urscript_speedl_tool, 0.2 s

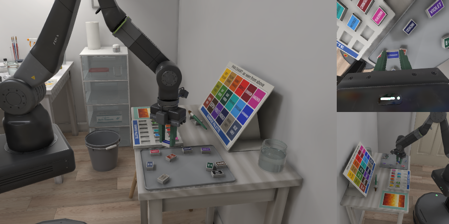R 5 432 786, 0 100 0, 84 0 -54, 30. Base. Camera 1292, 1 39 92, 100 -2 0

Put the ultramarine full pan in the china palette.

speedl(in_tool([0.050, -0.064, -0.001, 0.00, -0.01, -0.72]), a=5)
rq_move(194)
set_base([0.000, 0.000, 0.00])
